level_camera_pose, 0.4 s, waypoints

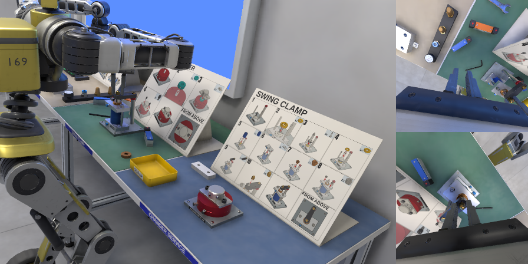R -243 417 1258, 0 100 0, -99 0 -12, 21. L -362 369 1452, -1 100 0, 83 1 -56, 19. Base. Camera 567, 5 40 92, 99 -12 0
R439604564500600500401500488021 L410592613499600500583501444019 B500500500

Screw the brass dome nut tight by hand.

R439604565500600500401500488000 L410592613499600500583501445019
